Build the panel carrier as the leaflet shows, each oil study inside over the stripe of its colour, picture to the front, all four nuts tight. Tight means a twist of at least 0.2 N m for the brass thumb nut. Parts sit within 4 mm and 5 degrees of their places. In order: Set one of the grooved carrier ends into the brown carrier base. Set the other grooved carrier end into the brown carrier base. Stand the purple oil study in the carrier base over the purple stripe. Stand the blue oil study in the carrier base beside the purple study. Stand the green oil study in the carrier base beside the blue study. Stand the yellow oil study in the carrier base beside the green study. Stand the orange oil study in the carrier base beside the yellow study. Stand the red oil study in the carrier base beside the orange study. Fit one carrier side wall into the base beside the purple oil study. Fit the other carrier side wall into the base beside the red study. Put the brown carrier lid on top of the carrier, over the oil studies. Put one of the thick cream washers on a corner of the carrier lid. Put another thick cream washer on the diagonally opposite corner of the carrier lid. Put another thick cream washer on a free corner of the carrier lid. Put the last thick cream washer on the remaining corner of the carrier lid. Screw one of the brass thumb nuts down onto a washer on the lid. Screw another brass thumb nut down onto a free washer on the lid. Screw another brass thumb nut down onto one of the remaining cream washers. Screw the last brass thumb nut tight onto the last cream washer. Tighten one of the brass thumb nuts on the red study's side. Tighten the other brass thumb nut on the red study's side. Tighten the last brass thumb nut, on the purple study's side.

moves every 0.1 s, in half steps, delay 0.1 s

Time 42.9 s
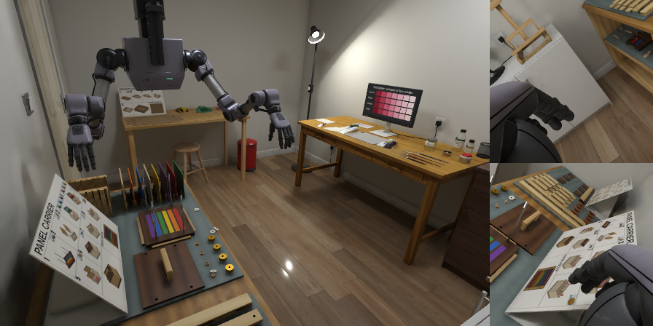C523 R357601481500600500545500411096t515488623i526605624m505606625r484606622l460602603e317595566 L540602551500600500455500589096t515512623i526395624m505394625r484394622l460398603e484585632

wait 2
Rr501490501l500498501
Rr504458494l505476507
Rr505437467l511447495
Rr504448447l512439467
Rr501476456l507460453
Rr500495478l502488465
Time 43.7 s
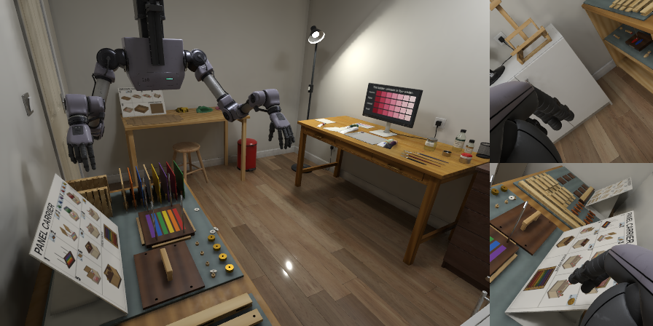C523 R357601481500600500545500411096t515488623i526605624m505606625r489544592l471549599e317595566 L540602551500600500455500589096t515512623i526395624m505394625r484394622l460398603e484585632

Rr500499493l499501484
Rr500500495l500501494
R500496500l500500496 L500496500
R500488500l500500498e500488500 L500488500e500488500
R500476500e500474500 L500476500e500474500
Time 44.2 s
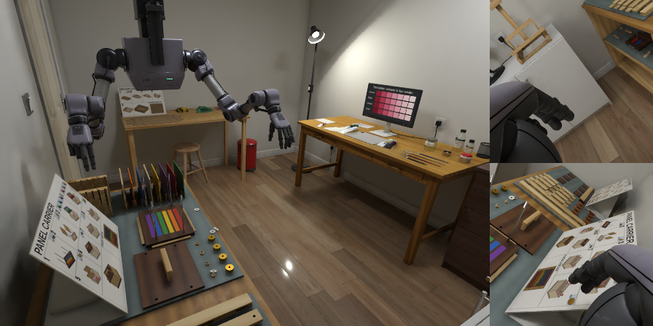C523 R357601481500600500545500411096t515488623i526605624m505606625r489540567l473537560e317594565 L540602551500600500455500589096t515512623i526395624m505394625r484394622l460398603e484584632

R500464500e500464500 L500464500e500464500
R500456500e501460497 L500456500e502458499
R500450500e500456496 L500450500e503456498
R500452500e500456496 L500450500e502456499
R500456500e499458498 L500456500e502458499
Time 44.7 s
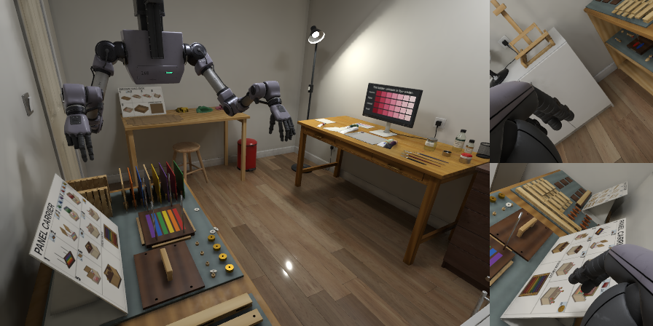C523 R357591481500600500545500411096t515488623i526605624m505606625r489540566l473538560e317586565 L540592551500600500455500589096t515512623i526395624m505394625r484394622l460398603e484575632

R500462500e500460500 L500464500e500460500
R500464500e501460502 L500464500e500460500
R500462500e501460502 L500460500e500458500
R500460500e500460500 L500458500e500460500
R500460500e500460500 L500460500e500460500
